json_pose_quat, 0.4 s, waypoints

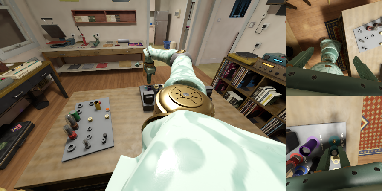R 252 -758 126, 0 0 -100, 56 -83 0, 23. L 409 13 376, 0 0 -100, 0 -100 0, 110. Base. Head -72 39. Camera 74 -73 547, 24 -74 -63, -95 -31 0
{"right": {"position": [0.252, -0.758, 0.126], "rotation": [0.002, 0.956, 0.294, 0.000], "gripper": 0.023}, "left": {"position": [0.409, 0.013, 0.376], "rotation": [0.001, 1.000, 0.000, 0.001], "gripper": 0.110}, "base": [0.000, 0.000, 0.000], "head": [-1.257, 0.682]}

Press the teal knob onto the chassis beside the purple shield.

{"right": {"position": [0.257, -0.757, 0.119], "gripper": 0.000}}
